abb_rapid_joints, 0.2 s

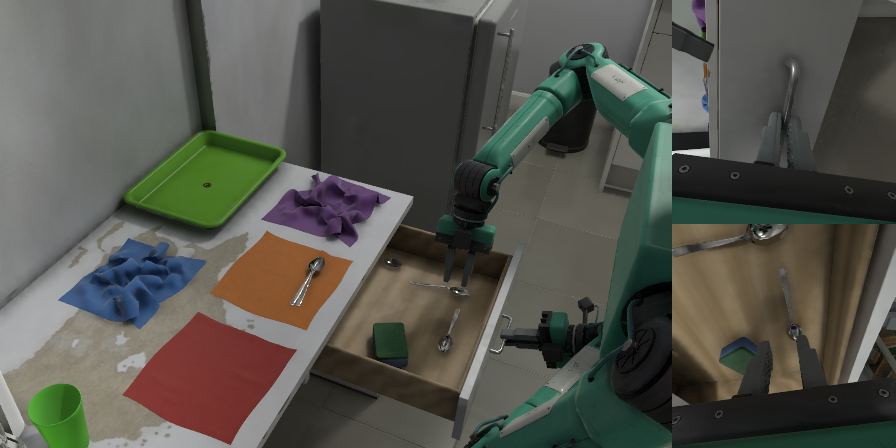R joints 81 62 -108 128 -100 53 -26, 410 -195 745, -2 37 -93, -100 -2 1, 26. L joints 25 -6 -111 98 -44 -115 6, 280 -151 667, 94 0 -34, -34 0 -94, 8. Torso joints 537. Base. Camera 235 839 1692, 31 -72 -62, -92 -40 1
T_ROB_R: MoveAbsJ [81.1,61.8,-108.4,127.8,-99.9,52.6,-26.2], vmax, fine, tool0;
T_ROB_R: g_MoveTo 26.2;
T_ROB_L: MoveAbsJ [25.1,-6.2,-111.1,97.6,-44.1,-114.7,5.5], vmax, fine, tool0;
T_ROB_L: g_MoveTo 7.7;
Set_torso [536.7];
Set_base [0.0,0.0,0.0];

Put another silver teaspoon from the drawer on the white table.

T_ROB_R: MoveAbsJ [77.6,60.5,-109.5,127.2,-104.8,50.2,-23.9], vmax, fine, tool0;
T_ROB_L: MoveAbsJ [25.1,-6.3,-111.2,97.4,-43.9,-114.3,5.4], vmax, fine, tool0;
T_ROB_L: g_MoveTo 0.0;
Set_base [-0.2,0.1,0.0];
